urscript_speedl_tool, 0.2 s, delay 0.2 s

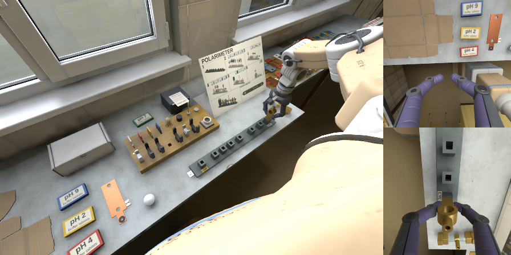R 376 576 542, 0 100 1, -57 -1 82, 18, tips 0 -17 145, 0 17 146. L -418 403 -55, 1 100 -1, 82 0 58, 14, tips 0 16 146, 0 -15 147. Base. Head -35 51. Camera 651, 0 78 62, 100 0 0

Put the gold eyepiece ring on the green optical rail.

speedl(in_tool([0.004, 0.002, -0.008, 0.00, 0.00, 0.00]), a=5) # right
rq_move(205) # right
set_thumb([0.000, -0.019, 0.001]) # right
set_index([0.000, 0.025, 0.002]) # right
speedl(in_tool([0.000, 0.000, 0.000, 0.00, 0.00, 0.00]), a=5) # left
rq_move(226) # left
set_thumb([0.000, 0.000, 0.000]) # left
set_index([0.000, 0.000, 0.000]) # left
set_base([0.000, 0.000, 0.00])
set_head([0.00, 0.00])
